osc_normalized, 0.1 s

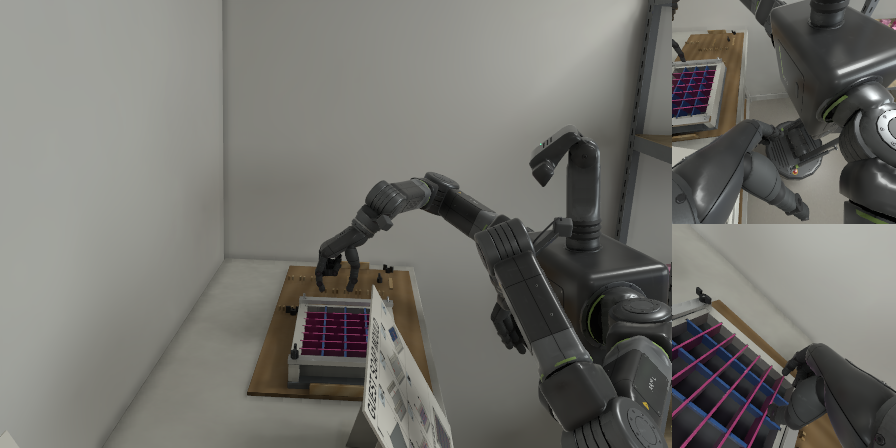R 456 -287 134, 1 2 -100, 100 -6 1, 30, tips 15 16 125, 15 78 125, 7 44 74, -10 41 66, -22 39 59. L 193 198 201, -51 28 -81, 5 95 29, 96, tips 15 12 123, 21 -106 124, 4 -106 125, -13 -107 122, -28 -104 102. Base. Camera 730 1139 659, -18 -95 -25, -98 18 4

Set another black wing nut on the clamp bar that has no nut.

[-0.064, -0.113, -0.001, -0.001, 0.000, 0.106, 0.38, 0.000, 0.000, 0.000, 0.000, 0.000, 0.000, 0.000, 0.000, 0.000, 0.000, 0.000, 0.000, 0.000, 0.000, 0.000, 0.000, 0.000, 0.000, 0.000, 0.000, 0.000, -1.00, 0.000, 0.000, 0.000, 0.000, 0.000, 0.000, 0.000, 0.000, 0.000, 0.000, 0.000, 0.000, 0.000, 0.000, 0.000, 0.000, 0.000, 0.000]
